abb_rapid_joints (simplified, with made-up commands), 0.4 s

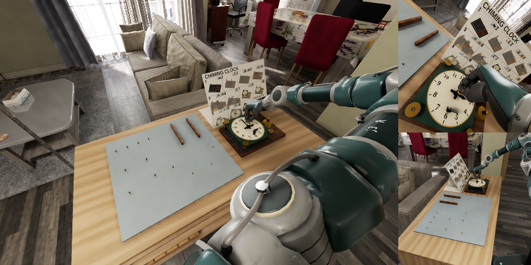R joints 52 116 -90 93 122 -20 -21, 286 -648 124, -1 1 -100, 94 -34 -1, 0, tips 16 49 121, 24 52 126, 5 48 122, -10 43 57, -22 41 52. Torso joints 650. Base. Head -49 47. Camera 103 -66 641, 45 -51 -73, -75 -66 0
MoveAbsJ [52.0,115.7,-90.0,92.7,121.7,-19.8,-20.6], v10, fine, tool0;
g_MoveTo 0.0;
Set_thumb [15.8,48.6,121.4];
Set_index [24.4,51.8,125.7];
Set_middle [5.5,47.5,122.4];
Set_ring [-9.9,42.6,57.1];
Set_little [-22.0,41.0,51.8];
Set_torso [649.7];
Set_base [0.0,0.0,0.0];
Set_head [-48.6,47.1];

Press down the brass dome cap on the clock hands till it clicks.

MoveAbsJ [52.1,115.7,-90.1,92.7,121.7,-19.8,-20.7], v10, fine, tool0;
g_MoveTo 22.9;
Set_thumb [14.8,28.0,124.3];
Set_index [24.2,65.4,125.5];
Set_middle [6.1,65.6,125.3];
Set_ring [-9.9,40.6,64.7];
Set_little [-20.8,39.5,58.8];
Set_base [-0.2,0.2,0.0];
Set_head [-48.5,47.1];
